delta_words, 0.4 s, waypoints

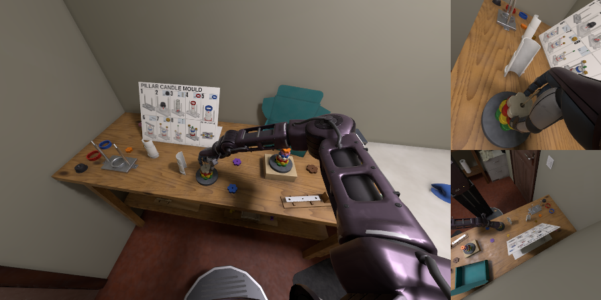R -83 509 386, -12 98 -15, -78 0 63, 25, tips 13 13 105, 13 65 106, 5 37 52, -9 36 47, -19 35 43. Base. Camera 575, 0 72 69, 100 0 0

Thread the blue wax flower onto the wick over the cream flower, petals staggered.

R up 4 tipaway 0 open 4t500498500i500502500m500500506r500499505l501499503
